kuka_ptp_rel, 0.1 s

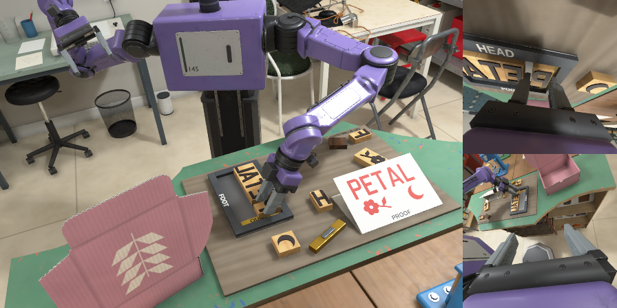R joints 152 119 84 142 -16 -115 -131, 294 -298 319, 50 55 -67, 58 -79 -22, 94. L joints 77 60 96 101 -67 -70 -5, 553 198 43, 22 -42 -88, 88 47 0, 38. Torso joints 726. Base. Camera 1216 276 738, -77 -17 -62, -15 98 -10

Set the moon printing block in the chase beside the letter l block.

L: PTP_REL {A1 0.53, A2 0.10, A3 0.05, A4 0.19, A5 0.45, A6 -0.52, A7 0.34}
